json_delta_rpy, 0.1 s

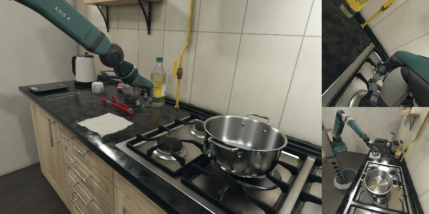R 388 -532 137, -9 -21 -97, 72 -69 8, 0, tips 18 34 107, 19 53 109, 6 45 65. Camera -336 -561 402, 94 -3 -34, -1 -100 6

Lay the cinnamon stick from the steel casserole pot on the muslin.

{"arm": {"position": {"x": 13.1, "y": 17.7, "z": -7.8}, "rotation": {"roll": -0.2, "pitch": 0.0, "yaw": 2.0}}}
